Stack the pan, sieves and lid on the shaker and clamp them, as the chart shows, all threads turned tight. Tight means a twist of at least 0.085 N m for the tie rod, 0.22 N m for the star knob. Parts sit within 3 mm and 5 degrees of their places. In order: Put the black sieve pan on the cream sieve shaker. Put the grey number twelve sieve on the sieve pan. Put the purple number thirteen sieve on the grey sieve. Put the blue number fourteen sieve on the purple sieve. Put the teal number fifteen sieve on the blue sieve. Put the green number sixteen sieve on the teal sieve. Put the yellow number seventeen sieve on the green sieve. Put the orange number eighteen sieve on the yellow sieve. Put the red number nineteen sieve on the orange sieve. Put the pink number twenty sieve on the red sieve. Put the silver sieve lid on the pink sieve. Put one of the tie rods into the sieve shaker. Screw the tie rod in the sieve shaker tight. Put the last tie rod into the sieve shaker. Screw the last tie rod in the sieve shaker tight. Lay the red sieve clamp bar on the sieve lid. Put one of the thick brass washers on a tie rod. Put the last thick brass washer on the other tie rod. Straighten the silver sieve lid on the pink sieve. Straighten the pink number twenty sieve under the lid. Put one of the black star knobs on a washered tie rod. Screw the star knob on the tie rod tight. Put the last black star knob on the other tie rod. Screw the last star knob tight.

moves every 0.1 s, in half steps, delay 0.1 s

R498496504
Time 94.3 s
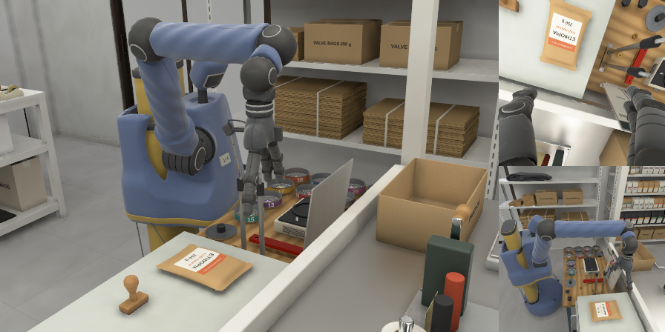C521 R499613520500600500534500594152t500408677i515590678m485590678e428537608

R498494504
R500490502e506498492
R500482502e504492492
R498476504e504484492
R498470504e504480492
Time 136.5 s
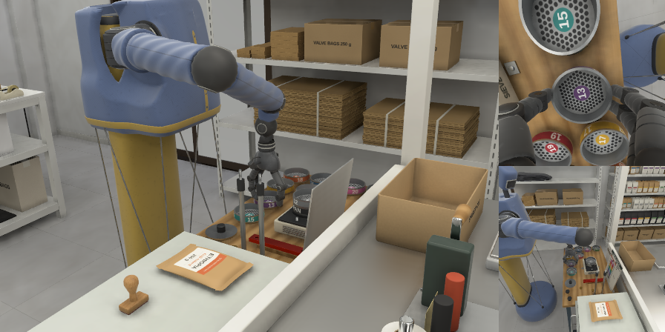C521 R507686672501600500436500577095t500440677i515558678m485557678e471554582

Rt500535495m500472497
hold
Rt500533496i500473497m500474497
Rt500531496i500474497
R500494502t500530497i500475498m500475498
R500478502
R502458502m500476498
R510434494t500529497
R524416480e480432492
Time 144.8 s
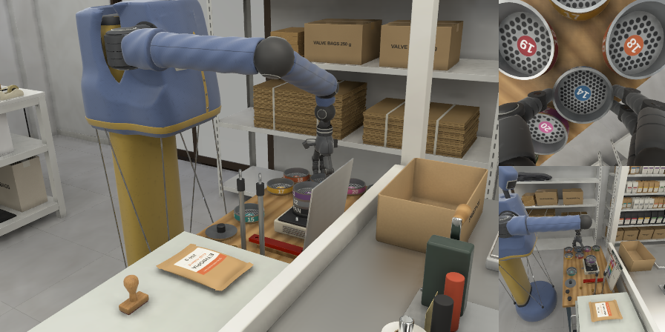C521 R562686710500600500488500599097t500440676i515560678m485560678e511555627

Rt500513500i500488500m500489500
Rt500527498i500479499m500480499
Rt500531497i500477499m500478499
Rt500534495i500472497m500473497
Rt500534495i500471497m500472497
hold
Rt500533496
Rt500532496i500472498m500473498
R500496502
R500482502t500531496i500473498m500474498
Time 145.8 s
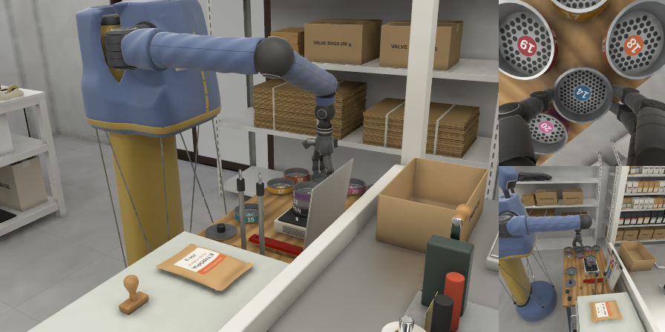C521 R562686710500600500488500599094t500441677i515558678m485557678e511555627

R500462500
R498440492500498500500e492456488
R494428478500496500500e486444482
R488430448500488500500
R484442418500480502500
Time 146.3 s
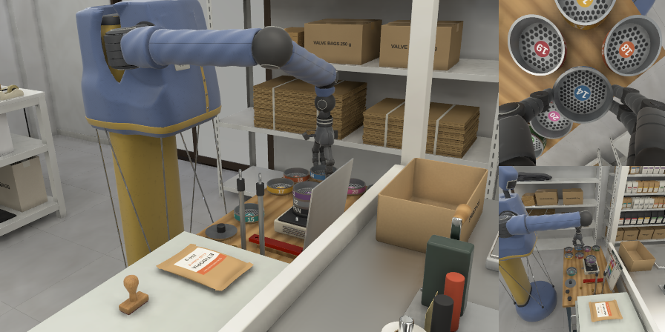C521 R562675707501600500486500599094t500441676i515558678m485557678e509546624

R482448404500478502500
R482450400500478502500e444452434
R480450400500476502500e440450436
R482450400498476500500e436456436
R480452400498476500500e434460440
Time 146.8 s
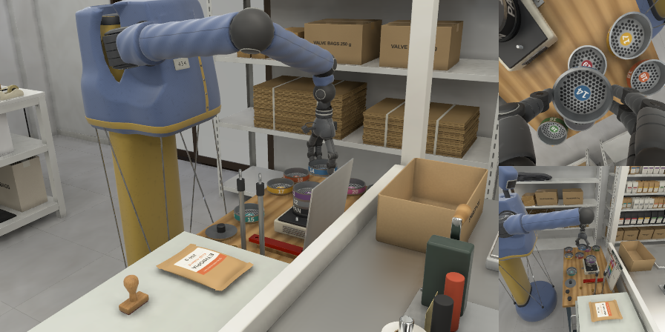C521 R557661682500600500466500594094t500441676i515558678m485557678e494532605

R480450400500478502500e434458446
R482450400500478502500e432460448
R482456400500476500500e432466452
R480468402498476500500e438476458
R482476410498478502500e446484464
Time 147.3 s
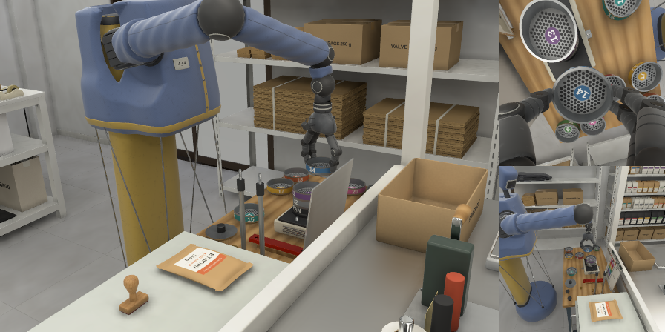C521 R552649653500600501446500584094t500441676i515558678m485557678e474521590

R486486432500484502500t500530496i500474498m500475498e460490474
R492492456498490500500
R496494480
hold
hold
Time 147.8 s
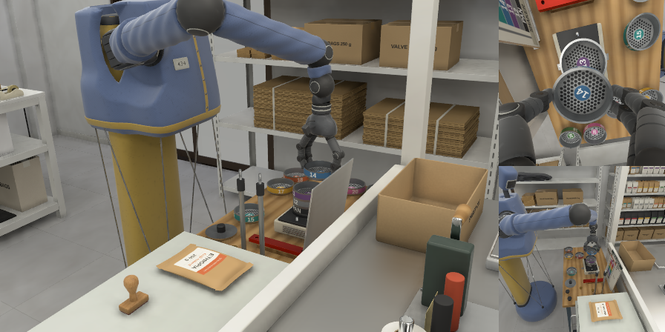C521 R549645637500600500435500576094t500441676i515558678m485557678e464517583

hold
R500498502500500500500
hold
R492500498
R482502488
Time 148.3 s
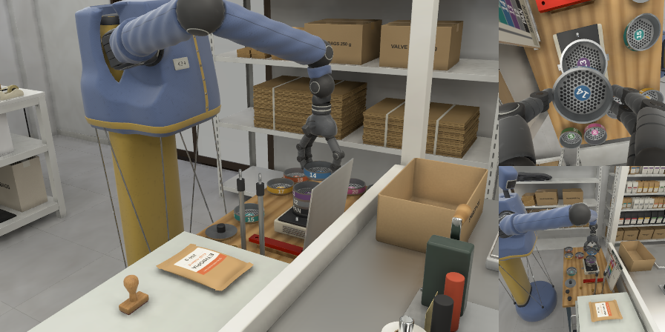C521 R549646636500600500435500576094t500441676i515558678m485557678e464517583

R468508476
R456512466
R458516468
R474520480
R490522492e496514494
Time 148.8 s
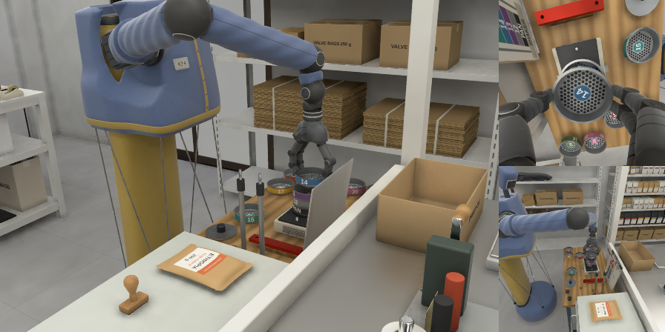C521 R540649629500600500435500576094t500441676i515558678m485557678e456519577

R498522500e502512498
R500516504t500516500i500487500m500487500
Rt500501500i500500501m500500501
R498502502t500498500i500501500m500501500
Rt500497500i500502500m500502500
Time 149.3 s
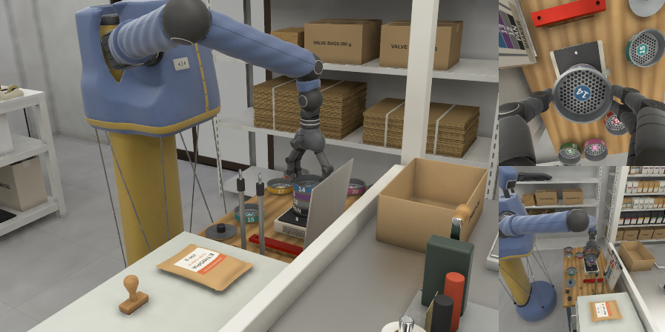C521 R539654628500600499435501576096t500440677i515559678m485558678e456522577

Rt500497500i500503500m500503500
Rt500496500i500505500m500505500
Ri500504500m500504500
Rt500498500i500501500m500502500
hold
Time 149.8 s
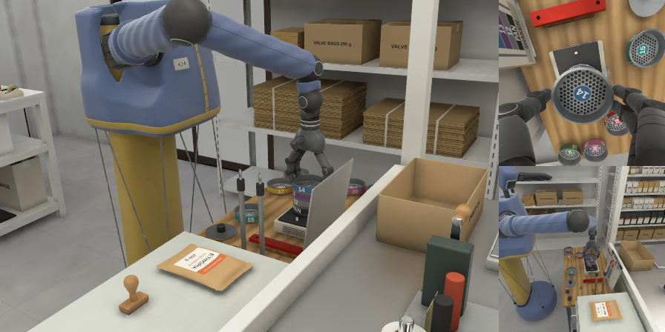C521 R539655628500600500435500576106t500435676i515564678m485563678e456522577

hold
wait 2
R498478504t500495500i500504500m500505500
R494458504
R478446510
R456446518
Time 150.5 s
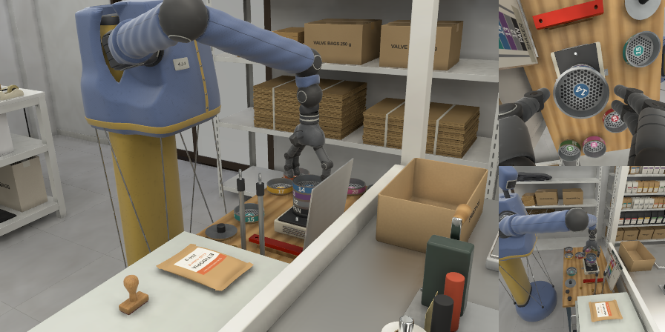C521 R538649628500600500435500576114t500431677i515567678m485567678e454520577

R426462530e456480484
R402484538e448488478
R392506542e450504476
R394522542e456518476
R406550538e472538478
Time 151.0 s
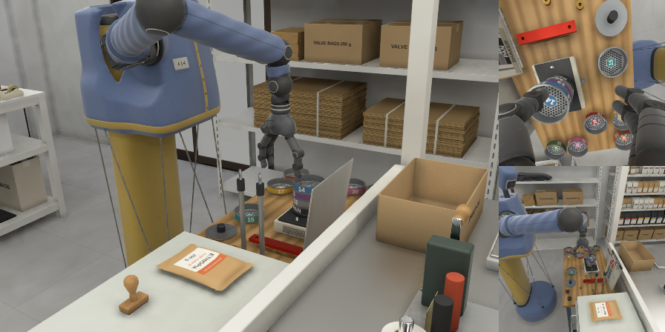C521 R515644637501600499435501576116t500430677i515568678m485568678e442515572

R420578534e488556480
R430594530e496570480
R436594526e500572484
R448582520
R460564516
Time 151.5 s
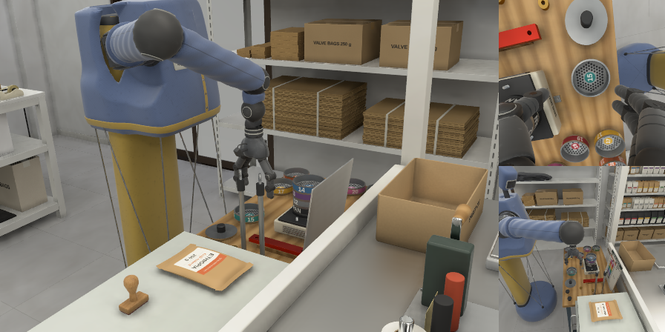C521 R495667644500600500435500576116t500430677i515568678m485568678e440529568

R474544512
R486528508
R494528506
R498530504e498524496
R498520502e498514498
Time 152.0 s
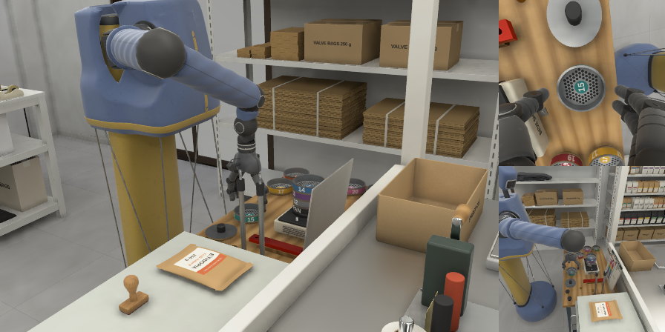C521 R490679646500600500435500576116t500430677i515568678m485568678e441540566

R498506502500498500500
hold
hold
hold
hold
R502508500
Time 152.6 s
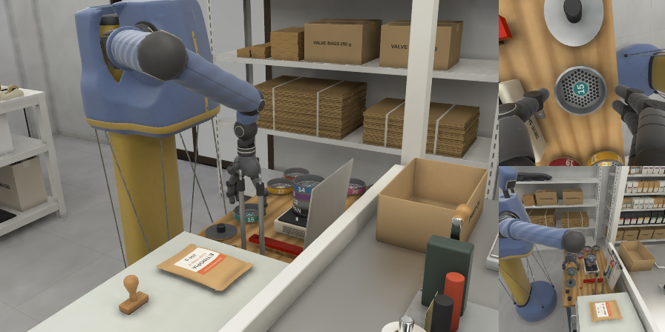C521 R489681646500600500435500576116t500430677i515568678m485568678e441541567

R504520498
R504526500
R502522502
R498512502
R498502502
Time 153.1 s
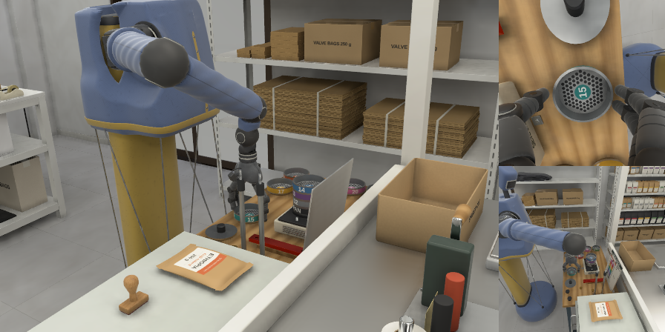C521 R490686646500600500435500576116t500430677i515568678m485568678e442545567

hold
Rt500508500i500497500m500497500
Rt500516500i500489500m500489500
Rt500514500i500489500m500489500
Rt500507500i500489500m500489500
Rt500498500i500498500m500498500
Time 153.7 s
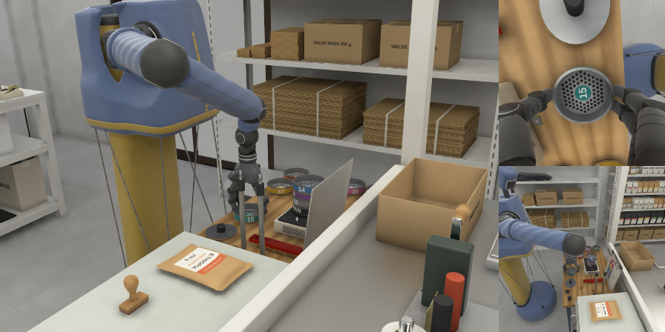C521 R490686646500600500435500576098t500441677i515561678m485561678e442546566

Rt500512500i500489500m500489500
Rt500527498i500480499m500481499
Rt500530497i500478499m500478499
Rt500534495i500473497m500473497
Ri500472497
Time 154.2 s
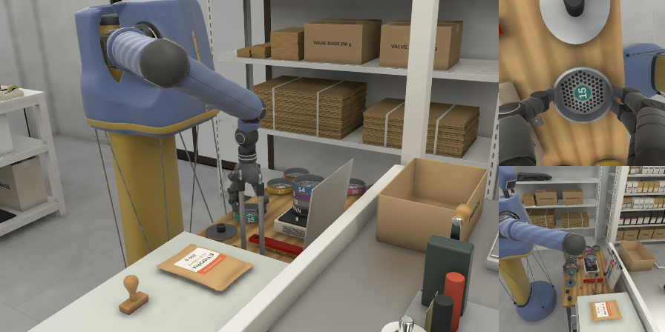C521 R490686646500600500435500576094t500442677i515558678m485558678e442546566

Rm500472497
Rm500473498
hold
R500494502
R500478502
R502456502
R512428502t500532496i500473498m500474498e488446500
R526404500e490428504
R546394496e494424508
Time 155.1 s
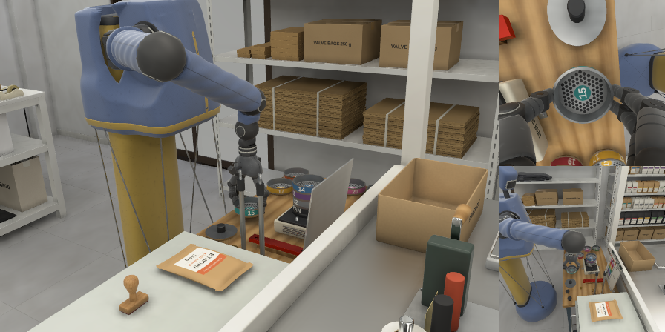C521 R491678645500600500435500576094t500442677i515558678m485558678e441539566

R562396494e502430514
R570400490e506432518
R574402490e508436520
R582410490e516446522
R590428488e526456524
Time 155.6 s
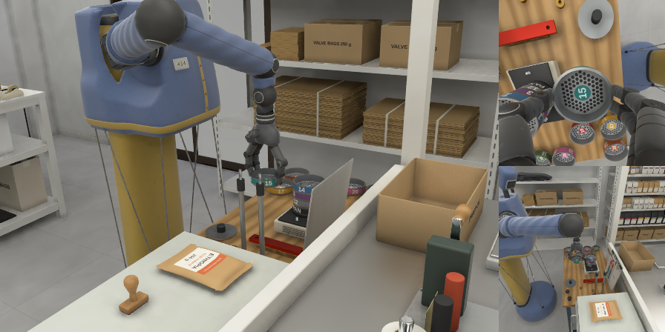C521 R508650643500600500435500576094t500442677i515558678m485558678e442519571

R604454486e544478528
R614478486e560496532
R616492484e566504534
R606494486e560504532
R580494490e546506526
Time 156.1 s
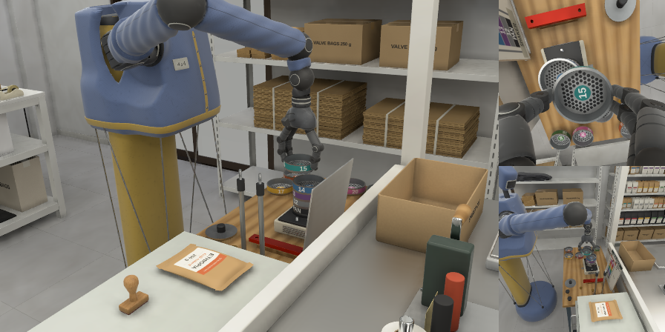C521 R536640638499600500435499576094t500442677i515558678m485558678e456513580

R552496494e528506516
R522496498
hold
R500498502
hold
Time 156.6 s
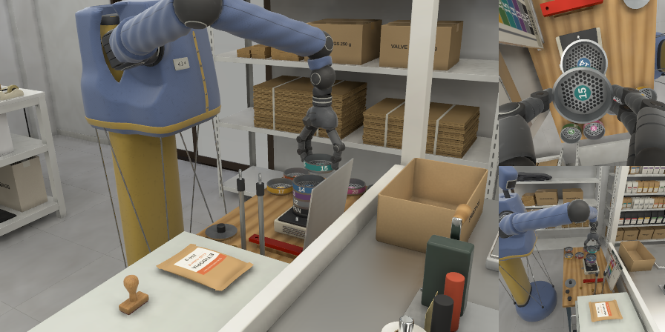C521 R549639636500600500435500576094t500442677i515558678m485558678e463513584

R498498502
R488502494
R476506484
R460512472
R454516466500502500500
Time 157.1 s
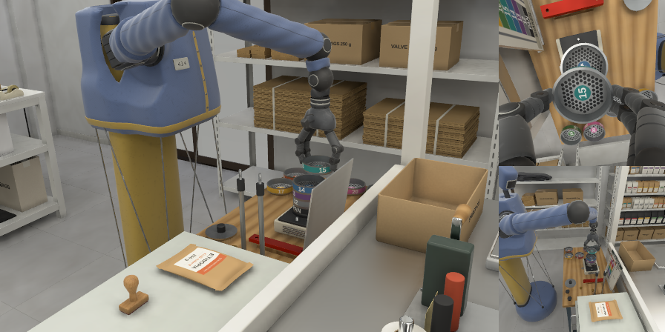C521 R547640634500600500434500576094t500442677i515558678m485558678e460514582

R466520474
R482522488
R494522498
R500520504t500525497i500480499m500480499e506510500
R500510504t500508500i500493500m500493500
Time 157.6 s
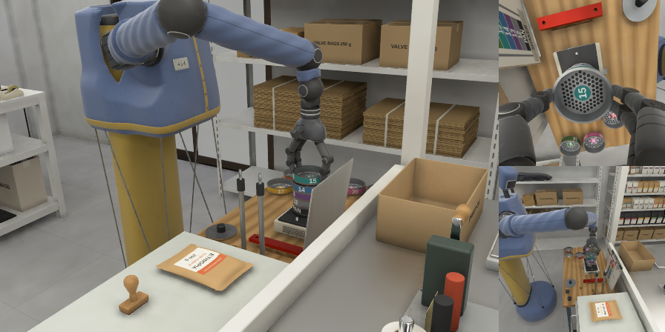C521 R539647628500600500435500576094t500442677i515558678m485558678e454518577

R498502502t500499500i500501500m500501500
Rt500498500i500502500m500502500
Rt500497500i500503500m500503500
Rt500497500i500504500m500504500
Rt500496500i500504500m500504500
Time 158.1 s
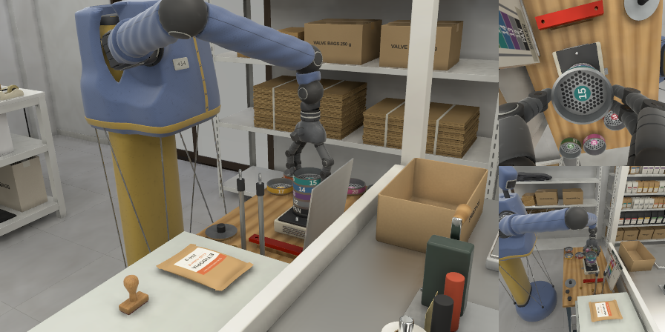C521 R539648628500600500435500576100t500438676i515561678m485561678e455518577

Ri500502500m500502500
hold
hold
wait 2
R500478504t500495500i500505500m500505500
R504460506
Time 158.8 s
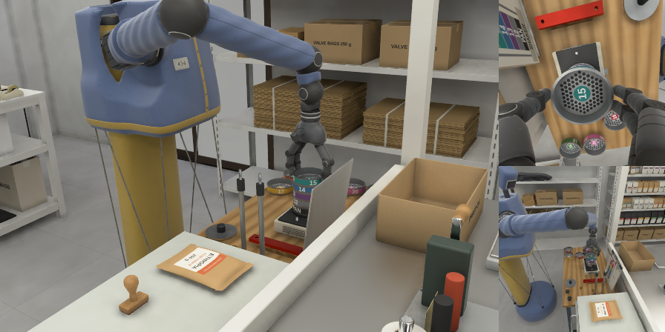C521 R539648628500600500435500576107t500435676i515564678m485564678e455518577

R518450516500504500500
R538454530500510500500
R562482548500516500500
R582516562498520500500e588520550
R590540566498524500500e598534558
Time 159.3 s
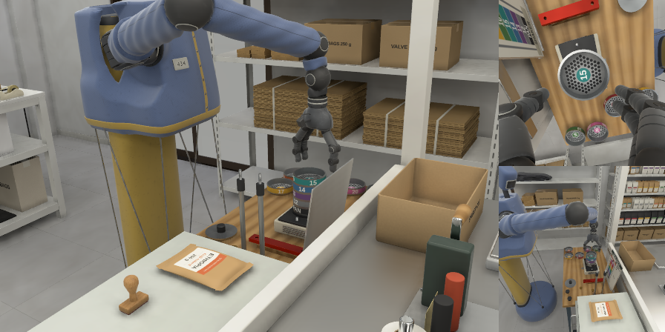C521 R547639634500600500441500580116t500430676i515568678m485568678e461514582

R590546566500524500500e594546558
R588550566500524498500e588554558
R588550566498524498500e586554564
R588550568498524498500e584556570
R590548568500522498500e580556574
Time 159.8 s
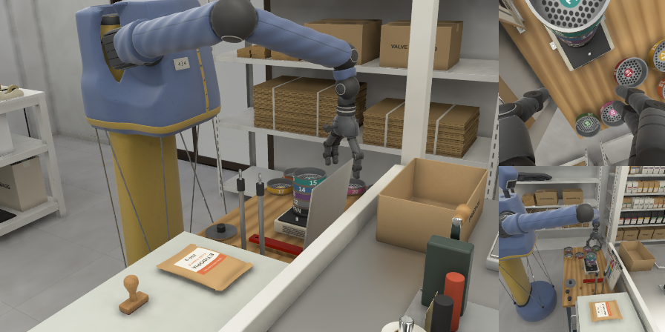C521 R572652651499600500460500592116t500430676i515568678m485568678e487525599

R590550566500522496500e576558578
R590550566498524496500
R590550566498524498500
R586550564500522498500
R570546552500518496500
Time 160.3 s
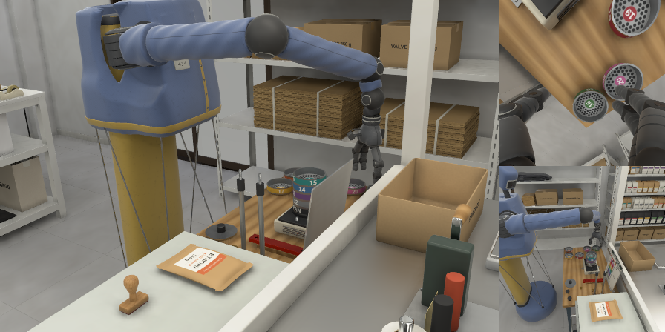C521 R597666669499600500481500598116t500430676i515568678m485568678e508540623

R552538538498514496500
R532526524498510496500
R518518514
R508522504500502498500
R502530502
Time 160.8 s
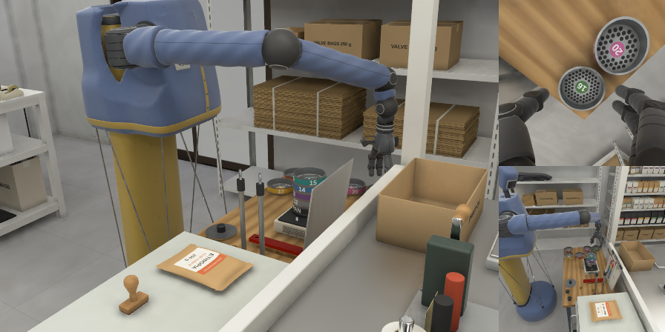C521 R610676678500600500493500600116t500430676i515568678m485568678e516551637

R500522502e508516510
R500506502
hold
hold
hold
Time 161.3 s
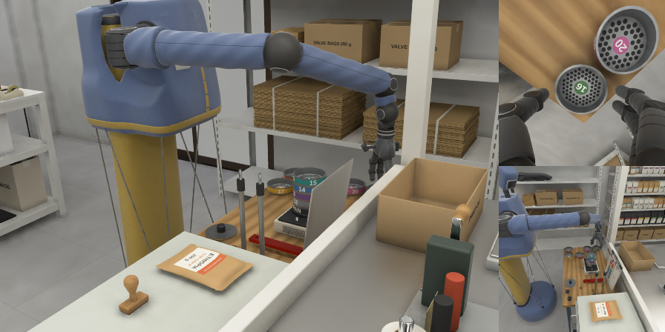C521 R611680678500600500494500600116t500430676i515568678m485568678e517553639

hold
R498498502
R496498500
hold
hold
hold
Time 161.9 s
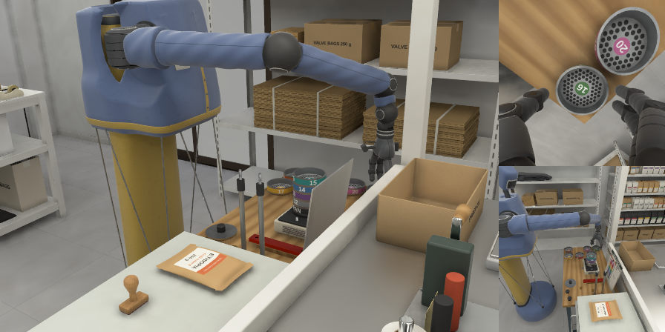C521 R610680678500600500494500600116t500430676i515568678m485568678e517553638

R498510502
R498522502
R498526502
R500520502
R498512502
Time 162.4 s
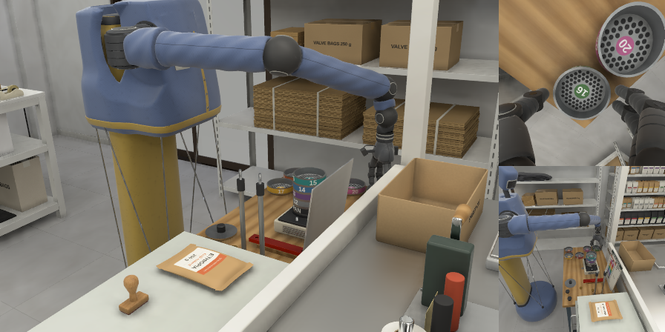C521 R610685678500600500494500600116t500430676i515568678m485568678e517556639

hold
hold
Rt500508500i500496500m500496500
Rt500516500i500488500m500488500
Rt500514500i500488500m500488500
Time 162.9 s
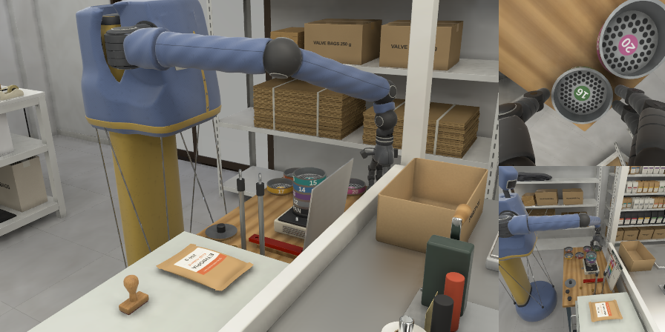C521 R610686678500600500494500600110t500434677i515567678m485566678e517557639

Rt500507500i500489500m500489500
Rt500501501i500495501m500496501
Rt500514500i500486500m500487500
Rt500529497i500478499m500479499
Rt500530497i500478499m500478499
Rt500535495i500473497m500473497
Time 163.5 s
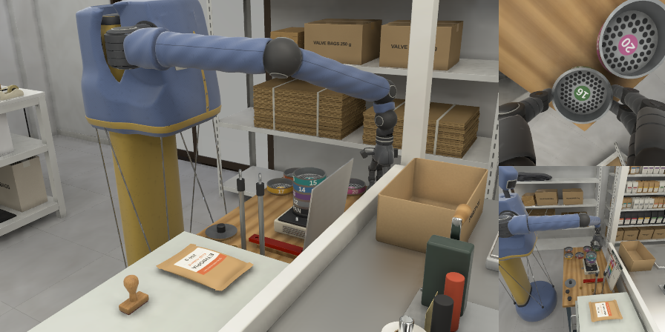C521 R610686678500600500494500600095t500441677i515558678m485558678e517557639

Ri500472497
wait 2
R500480502t500533495
R498458500
R488432494500496500500
R472416484498492500500
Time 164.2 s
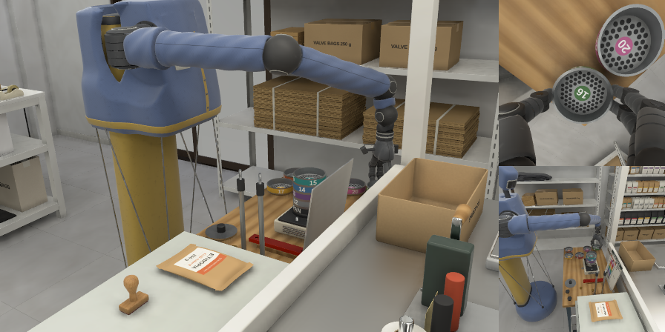C521 R610681677500600500493500600094t500441677i515558678m485558678e517555638

R450416470500486500500e468432444
R430424454500480502500t500532496i500474498m500474498e454434426
R418430446500476502500e444440418
R416430444502474502500e440442420
R416432444502474502500e436444424
